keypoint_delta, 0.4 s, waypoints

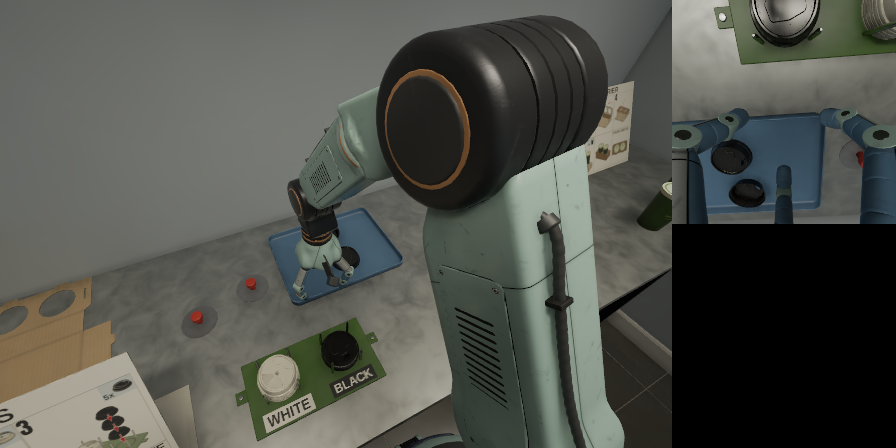R -36 582 396, 0 100 -1, -99 0 17, 81, tips 0 -49 146, 42 24 146, -42 24 147. Base. Camera 685, 0 71 70, 100 0 0

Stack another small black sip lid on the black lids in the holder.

R561529633502500495496500507t500500500i500500500m499500500 B500500500
